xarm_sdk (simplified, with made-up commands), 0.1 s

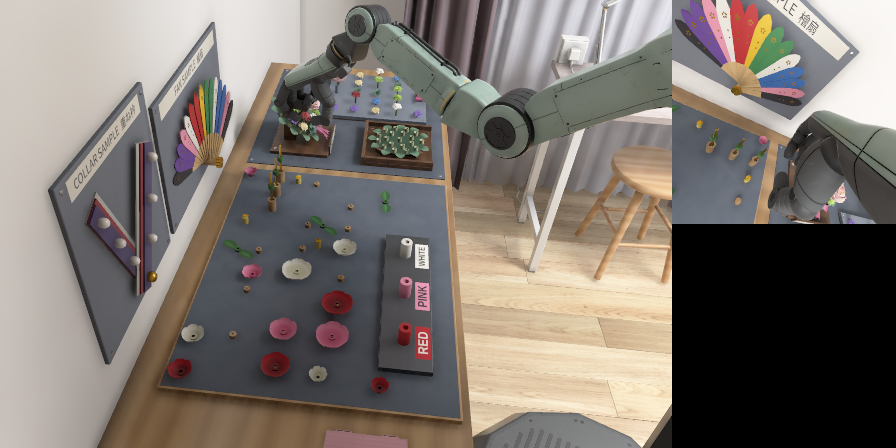R 817 -99 163, -1 0 -100, 99 16 -1, 14, tips 22 33 129, 23 78 130, 8 53 89, -13 49 80. Base. Camera 205 868 809, 37 -68 -63, -86 -50 4
arm.set_servo_cartesian([816.6, -99.4, 162.9, -179.4, -0.1, 98.9])
arm.set_gripper_position(102)
arm.move_thumb(22.1, 32.6, 128.6)
arm.move_index(23.3, 78.5, 130.4)
arm.move_middle(7.5, 52.7, 89.2)
arm.move_ring(-13.4, 48.7, 79.5)
base.move(0.0, 0.0, 0.0)

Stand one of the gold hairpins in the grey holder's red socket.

arm.set_servo_cartesian([845.2, -83.0, 153.7, -179.8, 0.0, 99.6])
arm.set_gripper_position(100)
arm.move_thumb(22.1, 31.6, 128.6)
arm.move_index(23.7, 78.3, 130.4)
arm.move_middle(7.5, 52.8, 89.2)
arm.move_ring(-13.3, 48.7, 79.4)
base.move(0.1, 0.0, 0.0)
